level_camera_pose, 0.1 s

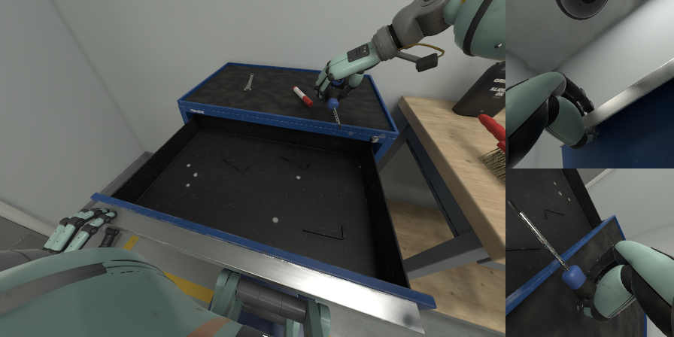R 220 213 474, 4 92 40, -100 1 8, 24, tips 16 27 124, 21 66 125, 4 66 125, -12 64 122. L -283 317 155, 29 -3 96, 0 100 3, 12, tips 14 -36 123, 22 -62 125, 3 -63 124, -13 -63 121. Camera 396, 0 73 68, 100 0 0
R555553368504592540400501508024t500500500i500500500m500500500r500500500 L429579289529497596500600503012t500500500i500500500m500500500r500500500

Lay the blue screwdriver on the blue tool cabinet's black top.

R566553378512592538404501529010t501542480i499476490m500487495r501493498 L429580289529499596500600501000t504466483i498525488m502512495r501506498
